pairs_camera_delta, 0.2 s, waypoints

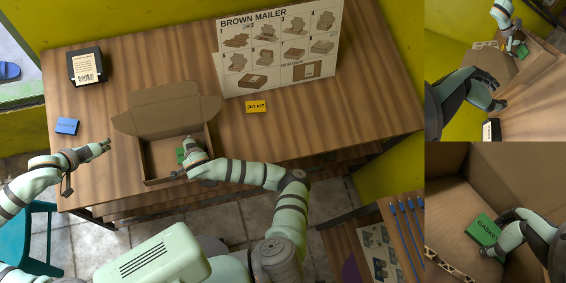R -77 40 1333, -1 32 95, -21 -93 31, 53, tips 13 6 104, 17 72 105, 3 72 105. L -333 26 1157, -3 -7 100, -87 49 0, 31, tips 12 -17 104, 17 -61 105, 3 -61 105. Base. Camera 1296, 2 -31 -95

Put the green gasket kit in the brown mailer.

R: position x=+0 y=+0 z=+0 grip=+2 thumb thumb_x=+0 thumb_y=-1 thumb_z=+0 index index_x=+0 index_y=+2 index_z=+0 middle middle_x=+0 middle_y=+2 middle_z=+0 | L: position x=+0 y=+0 z=+0 rotation rx=+0.0 ry=-0.1 rz=+0.0 thumb thumb_x=+0 thumb_y=+0 thumb_z=+0 index index_x=+0 index_y=+0 index_z=+0 middle middle_x=+0 middle_y=+0 middle_z=+0 | base forward=+0 left=+0 turn_left=+0.0
